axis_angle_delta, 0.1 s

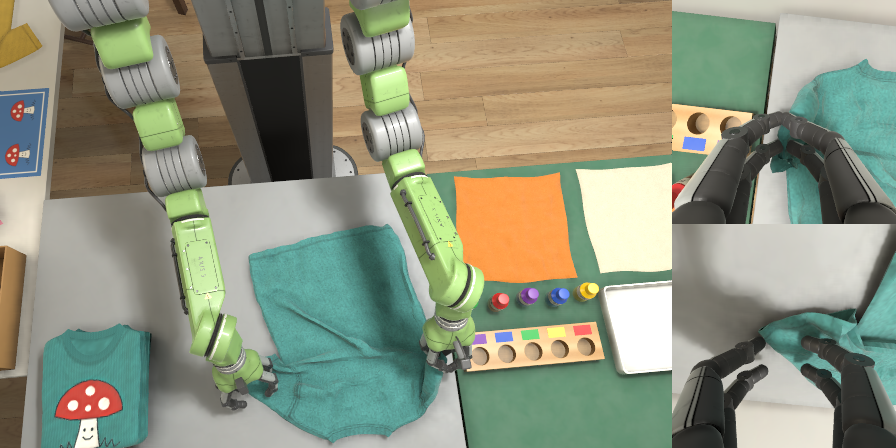R 611 -95 22, 35 12 -93, -31 95 0, 39, tips 19 -28 146, 18 27 146, -18 27 146, -18 -27 146. L 592 300 75, 42 3 -91, 8 -100 0, 0, tips 18 2 147, 18 -7 148, -18 -7 147, -18 10 147. Base. Camera 651 72 1179, -32 3 -95, 10 100 0

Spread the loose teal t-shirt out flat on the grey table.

right position: 0.0 0.0 -0.1; rotation: -0.88 -0.37 -0.29 0.1; gripper: 3.0; thumb: 0.0 0.5 0.0; index: 0.0 -0.4 0.0; middle: 0.0 -0.5 0.0; ring: 0.0 0.4 0.0
left position: 0.0 0.0 0.0; thumb: 0.0 -3.2 -2.4; index: 0.0 4.7 -3.8; middle: 0.0 4.4 -3.6; ring: 0.0 -4.4 -3.3
base: 0.0 0.0 0.0
